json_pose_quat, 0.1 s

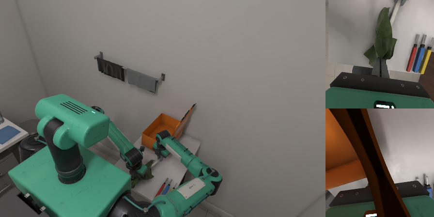R 599 -54 28, 1 0 -100, -18 -98 0, 12. L 398 -23 77, 20 -3 -98, 1 -100 3, 2. Base. Camera -135 -372 1063, 72 34 -61, 49 -86 10
{"right": {"position": [0.599, -0.054, 0.028], "rotation": [0.001, -0.996, 0.089, -0.006], "gripper": 0.012}, "left": {"position": [0.398, -0.023, 0.077], "rotation": [0.014, 0.995, 0.008, 0.103], "gripper": 0.002}, "base": [0.000, 0.000, 0.000]}

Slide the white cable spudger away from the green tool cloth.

{"right": {"position": [0.599, -0.055, 0.028], "rotation": [0.001, -0.996, 0.093, -0.005], "gripper": 0.008}, "left": {"gripper": 0.003}}
